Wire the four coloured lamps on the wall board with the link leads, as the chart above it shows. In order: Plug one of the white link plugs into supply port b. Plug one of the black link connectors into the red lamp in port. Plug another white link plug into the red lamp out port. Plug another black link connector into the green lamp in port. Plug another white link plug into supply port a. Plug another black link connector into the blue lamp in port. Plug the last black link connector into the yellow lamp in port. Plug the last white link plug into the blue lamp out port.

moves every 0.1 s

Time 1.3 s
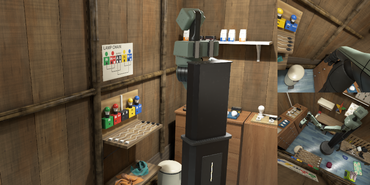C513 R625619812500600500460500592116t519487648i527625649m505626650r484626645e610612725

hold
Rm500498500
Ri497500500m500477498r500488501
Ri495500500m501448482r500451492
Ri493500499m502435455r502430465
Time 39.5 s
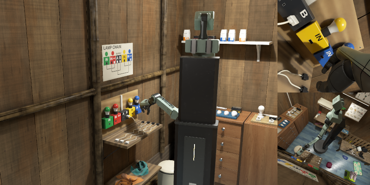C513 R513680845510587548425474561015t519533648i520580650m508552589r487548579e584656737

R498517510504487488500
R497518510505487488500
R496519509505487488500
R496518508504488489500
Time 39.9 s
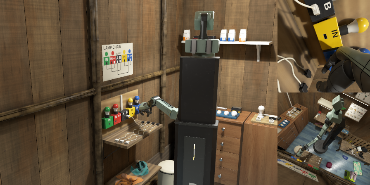C513 R511689851516580558410488541015t519533648i520580650m508552589r487548579e583654740

R497516507504490490500
R498512505503492492500
R498508504502493495500
R499505502501496497500
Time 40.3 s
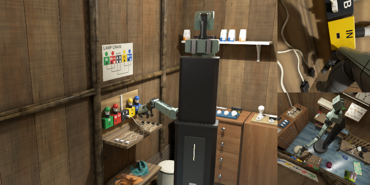C513 R510694853518575564405498530015t519533648i520580650m508552589r487548579e581653743

hold
R500500500
hold
hold
R495507501500499500500
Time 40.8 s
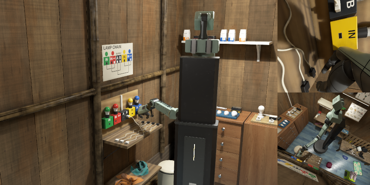C513 R510695854518574564404499527015t519533648i520580650m508552589r487548579e581653743

R490515502
R490520502
R492520502
R496516500
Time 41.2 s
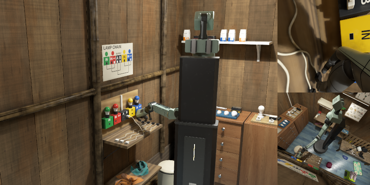C513 R506703855518574564404500527015t519533648i520580650m508552589r487548579e578652745

R499509499
R500503500
R500501500
hold
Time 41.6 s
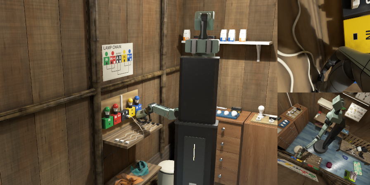C513 R506705854517574565404499527015t519533648i520580650m508552589r487548579e578651745

hold
Rt500501500i501497499
Rt500504501i501493500
Rt500504500i501494500
Rt500504500i500496500
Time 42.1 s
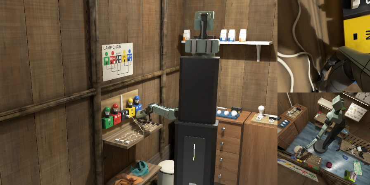C513 R506705854517574565404499527010t520535649i521576651m508552589r487548579e578651745

Rt500503499i500497499
Rt501509498i501491498m500501498r500500498
Rt501514496i502486496m500500496r500500496
Rt501516496i502484495
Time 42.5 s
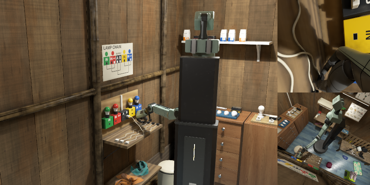C513 R506705854517574565404499527009t520536649i521575650m508552588r487548578e578651745

Rt501516496m500500496r500500496
Ri503484495m500500496r500500497
Rm500500496r500500497
Rm500500496r500501497
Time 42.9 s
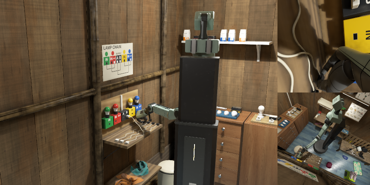C513 R506705854517574565404499527008t519537649i521574650m508552582r487549573e578651745

hold
R501499500m500500496r500501497
R504493497
R507485494m500501497r500501497
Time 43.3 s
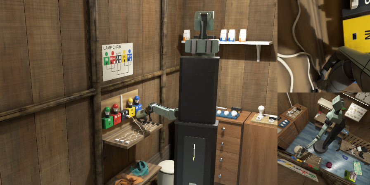C513 R506704854517574564404499527008t519537649i522574650m508552578r487550570e579652744

R509476490500497500500
R509469487500493500500
R508463482500489500500t502516496m500501499r500501499
R506457479500485500500
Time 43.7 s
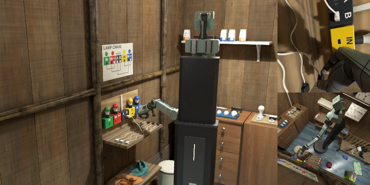C513 R510691848510574566401499517008t519537649i522574650m508554576r487551568e584655739

R503457475500483500500
R500462471500483499500
R494469467500483499500
R487476464499483500500
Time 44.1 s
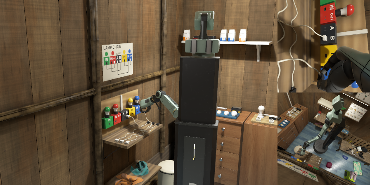C513 R510675837495574568400499494009t519537649i522574650m508554575r487551567e588657736

R481484461499483500500
R477490459499483500500
R475494458499483500500
R474496458499483500500
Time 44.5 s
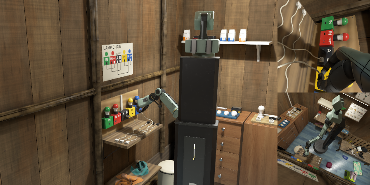C513 R499669817477574563406499466009t519537649i522574650m508554575r487551567e588657732

R473497457499483500500
R473496457499483500500
R473496458499483500500t503516495
R472497459499483500500
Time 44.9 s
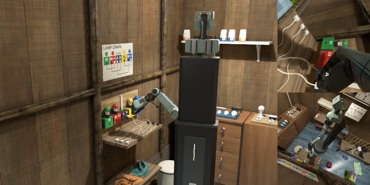C513 R487667798462574555417499444009t519537649i522574650m508554575r487551567e586658730

R470498461499483500500
R467499464499483500500
R465500471500484500500
R464502479500486501500
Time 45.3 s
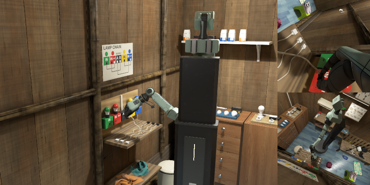C513 R473667782450574545433500425009t520537649i522574650m508554575r487551567e579656732

R468503487499489501500
R474504495499492500500
R482504501
R490503504
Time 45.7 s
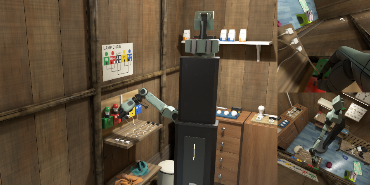C513 R461669779445575538443500418009t520537649i522574650m508554575r487551567e571652736

R496501503500499501500
R499500501
hold
hold
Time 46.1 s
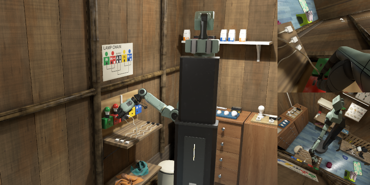C513 R460669779444574537444499417009t520537649i522574650m508554575r487551567e570652737

R501508501500498501500
R501517502501495503500
R501521503501494504500
R500520504502494504500
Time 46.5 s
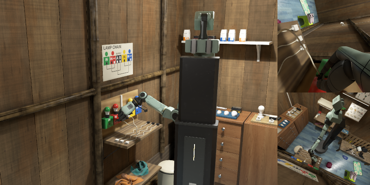C513 R460675780440572534449498414009t520537649i522574650m508554575r487551567e572652737

R499514504502495503500
R498507503501497502500
R497502502
R498500502
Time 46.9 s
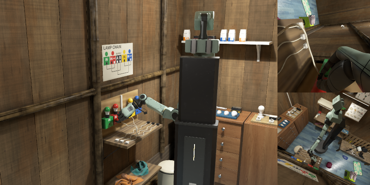C513 R459679781436569532453498412009t520537649i522574650m508554575r487551567e572652738

R498500501
R499500501
R499500501
R500501502
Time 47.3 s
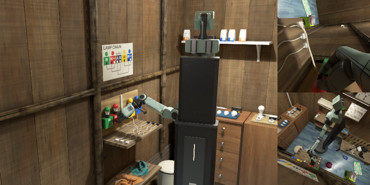C513 R458679782436569532453498412009t520537649i522574650m508554575r487551567e571651738

hold
R500501502499501499500
R498499501498504498500
R497498499498506497500
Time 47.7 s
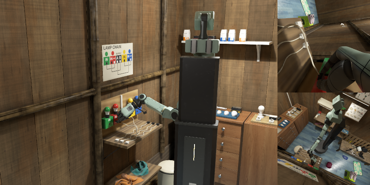C513 R458679782438571533450497413008t520537649i522574650m508554575r487551567e571651738

R496497499498507497500
R496498499498506497500
R497499500499503498500
hold
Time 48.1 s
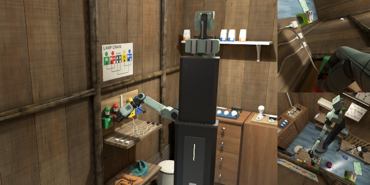C513 R457678782443574536444497417009t520537649i522574650m508554575r487551567e570651737

hold
R497499501501499500500t503518495i502481494
R495499502502498499500t503523492i503477491
R494500504502497498500t503524492i504476491
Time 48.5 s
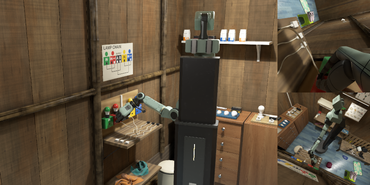C513 R457678782443574536446499416008t522537649i521574650m508554575r487551567e569651738

R493501505503497498500i504476491
R493501505503497499500t501524492
R493501505502497499500
R492501506502498499500t499523492
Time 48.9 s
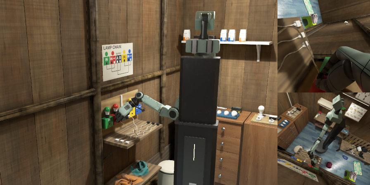C513 R456678782444575535450503413008t524537648i521574650m508554575r487551567e566649740

R490502507
R490502507501499500500
hold
R492502505500501501500
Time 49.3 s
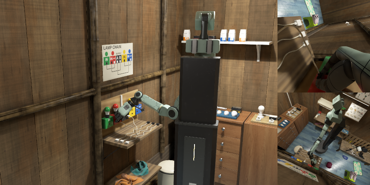C513 R455678783444575535451504413008t524537648i521573650m508554575r487551567e565648741

R493502505499502502500
R496501503498503502500
R499500501498504502500
R500500500498503502500
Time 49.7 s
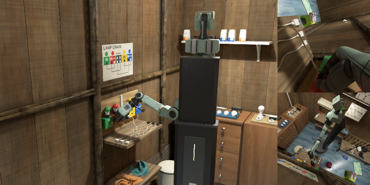C513 R455678783444575536447501415008t522537648i521573650m508554575r487551567e566649740

R501500499498502502500
R501499499
R501499499500501501500
Rt502524492
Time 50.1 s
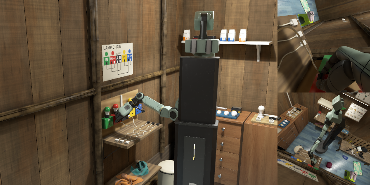C513 R455678783443574536446499416008t521537648i521573650m508554575r487551567e568650739

hold
Rt502519495i503482494
Rt501506498i501494498
Rt500499500i500501500
hold
Ri500501500
Rt500500499
Rt500498500i500503500
Rt500497500i499503500
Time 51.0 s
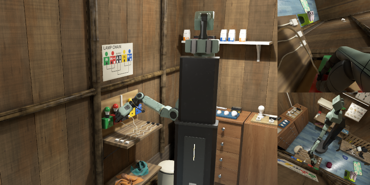C513 R455678783443574536446499416014t521533648i521577650m508554575r487551567e568650739

hold
Rt500499500m500498503r500499504
Rt499501500i500501500m500499505r500499506
Rm500499510r500499507
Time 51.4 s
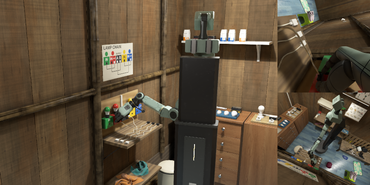C513 R455678783443574536446499416015t521532649i520579650m509553579r487550572e568650739

Rr500499507
Rm499500504r500499506
R500500500m499500503r500499505
R501499499
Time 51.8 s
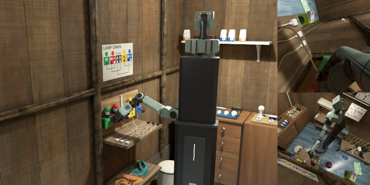C513 R455678783443574536446499416015t520533649i520580650m508552586r487549579e568650739

R506494496m500500503
R511489493499500500500m500500503
R515487490496503499500
R515486489493506498500
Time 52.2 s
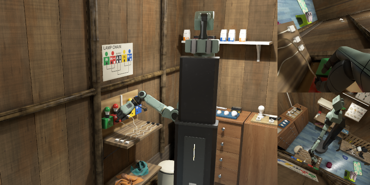C513 R460674780444575535444497417014t520533649i520580650m508552589r487549580e571652737

R513489489489509497500
R510492490487511496500
R508495491486511496500
R508496491486511496500
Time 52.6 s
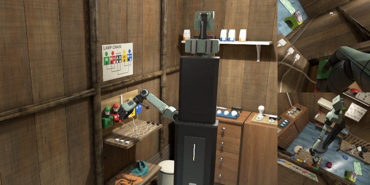C513 R465670774455585527430485430014t520533649i520580650m508552589r487549580e574653735

R507497492486511496500
R506499492486511497500
R505502492486511497500
R504503492486511496500
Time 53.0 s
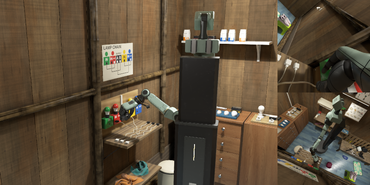C513 R468671770463592515418476448014t520533649i520580650m508552589r487549580e575654733

R503504492486511496500
R503506492487511497500
R502508492487511497500
R501509492486512496500
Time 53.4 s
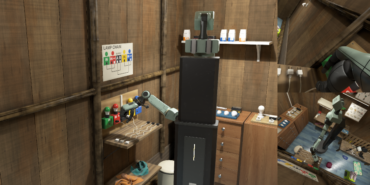C513 R470673767469595503410472465014t520533649i520580650m508552589r487549580e577655731

R500511493486512496500
R500511493486511497500
R500511494486511497500
R500512494487511496500
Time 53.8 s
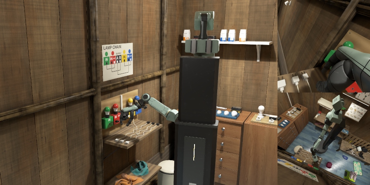C513 R470679763475596485404473491014t520533649i520580650m508552589r487549580e579656730

R499512495487511496500
R499513496486511497500
R499513497486512497500
R498513498487512497500
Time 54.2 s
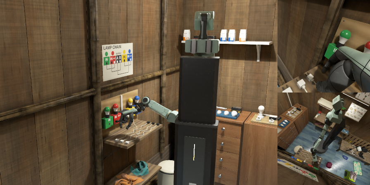C513 R469684760476592469403479513014t520533649i520580650m508552589r487549580e580657729

R498514498487511496500
R497514499486511496500
R497515501486512497500
R497515502487511497500
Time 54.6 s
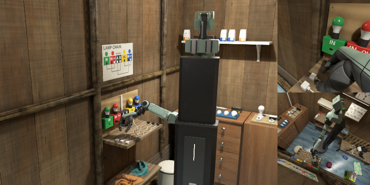C513 R468691760475585454406490533014t520533649i520580650m508552589r487549580e580657729

R498513501489510497500r500499500
R498510501491509498500
R499509500492506498500
R499506500494504498500
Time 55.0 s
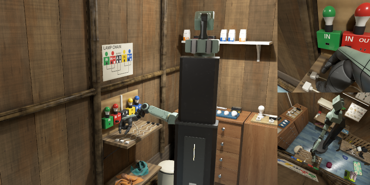C513 R467695759472579446410499544014t520533649i520580650m508552589r487548580e580657729

R499503500497503499500
R500501500
hold
hold
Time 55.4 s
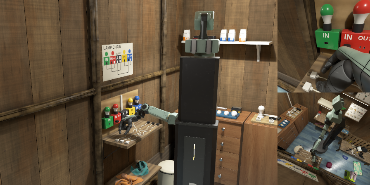C513 R467695759472579445411500546014t520533649i520580650m508552589r487548580e580657729

hold
Rr500501500
R498501499
R492504495
R485507490500501500500
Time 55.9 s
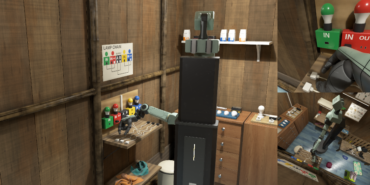C513 R465696759472579445411500546014t520533649i520580650m508552589r487549580e580656729

R479511486
R479514486500501500500
R485516490
R492516493500501500500
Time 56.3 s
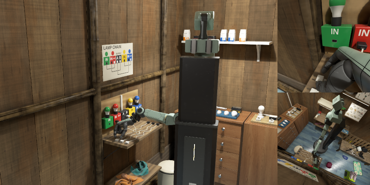C513 R457702753471579445412500547014t520533649i520580650m508552589r487549580e575655728

R497511496r499499500
R499506498
hold
hold
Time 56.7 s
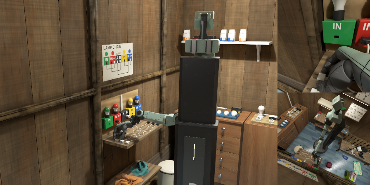C513 R456705752471579446412500547014t520533649i520580650m508552589r486548580e575655728

Rt499500500r501500500
hold
hold
hold
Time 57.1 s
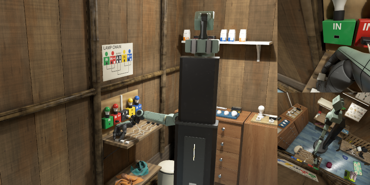C513 R456705752471579446412500547014t520533649i520580650m508552589r487548580e575655728

Rt499502500i500497500
Rt500505500i501494500
hold
Rt500505500i501494500
Rt500503499i500495499
